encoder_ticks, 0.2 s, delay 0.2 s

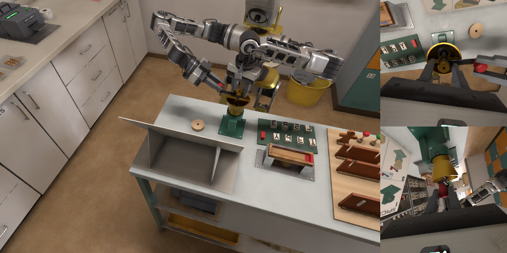R joints 118 42 -106 96 -18 53 -64, 434 -16 1099, -11 87 -49, -99 -12 0, 23. L joints 118 21 -87 85 115 -105 -120, 423 63 1096, 1 0 -100, -14 -99 0, 42. Torso joints 334. Base. Camera 1098 236 1713, -54 -32 -78, -49 87 -2
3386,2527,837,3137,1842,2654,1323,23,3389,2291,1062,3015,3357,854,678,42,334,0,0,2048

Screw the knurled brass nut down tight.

3386,2528,838,3139,1841,2652,1320,0,3417,2283,1043,2996,3381,854,663,42,335,0,0,2048
